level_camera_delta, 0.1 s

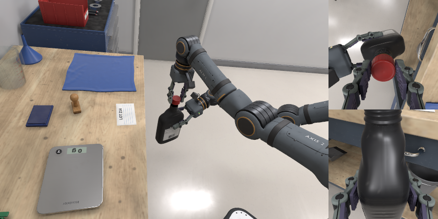R 132 694 687, -81 35 -47, -50 0 87, 57. L 125 550 677, 0 100 -1, -95 -1 -30, 38. Camera 1537, 9 67 73, 99 -14 0

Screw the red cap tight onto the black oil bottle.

R501498500500500501478 L499503502501500500494
